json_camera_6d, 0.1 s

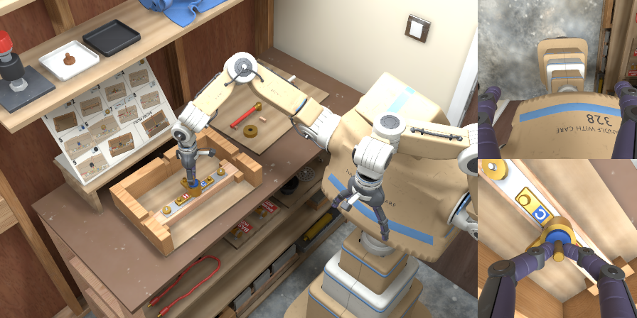R -156 65 1738, 4 67 74, -4 74 -67, 7, tips 0 -11 146, 0 12 146. L 300 150 1271, 5 67 74, -72 -49 50, 126, tips 0 75 146, 0 -74 147. Base. Camera 1446, -4 -67 -74
{"right": {"position": [-0.156, 0.065, 1.738], "rotation": [0.998, 0.004, -0.058, -0.042, 0.739, -0.673], "gripper": 0.007, "thumb": [0.000, -0.011, 0.146], "index": [0.000, 0.012, 0.146]}, "left": {"position": [0.300, 0.150, 1.271], "rotation": [-0.696, 0.550, -0.461, -0.716, -0.492, 0.495], "gripper": 0.126, "thumb": [0.000, 0.075, 0.146], "index": [0.000, -0.074, 0.147]}, "base": [0.000, 0.000, 0.000]}

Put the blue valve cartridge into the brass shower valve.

{"right": {"position": [-0.156, 0.068, 1.740], "rotation": [0.998, 0.004, -0.058, -0.042, 0.738, -0.673], "gripper": 0.000, "thumb": [0.000, -0.001, 0.142], "index": [0.000, -0.002, 0.140]}, "left": {"position": [0.301, 0.150, 1.271], "rotation": [-0.696, 0.551, -0.460, -0.716, -0.492, 0.495], "gripper": 0.126, "thumb": [0.000, 0.075, 0.146], "index": [0.000, -0.074, 0.147]}, "base": [0.000, 0.000, 0.000]}
